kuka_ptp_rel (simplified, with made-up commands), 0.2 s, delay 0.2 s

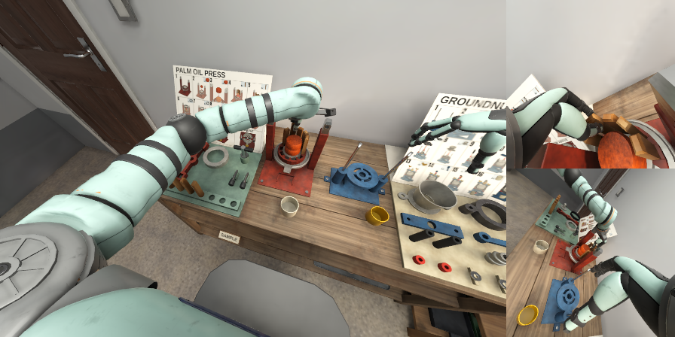R joints 56 81 -25 111 132 -87 9, 466 -255 293, -1 0 -100, 50 87 0, 81, tips 13 -10 103, 18 89 104, 3 90 105. L joints 80 27 -58 77 69 -109 118, 633 47 160, 5 -5 -100, -93 -37 -2, 2, tips 14 -28 104, 14 -48 106, 5 -38 53. Torso joints 216. Base. Head 18 46. Camera 151 23 568, 54 22 -82, 30 -95 -5

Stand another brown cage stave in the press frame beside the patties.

L: PTP_REL {A1 -0.04, A2 0.06, A3 0.02, A4 0.10, A5 0.02, A6 -0.05, A7 0.03}
L: GRIP(0.0)
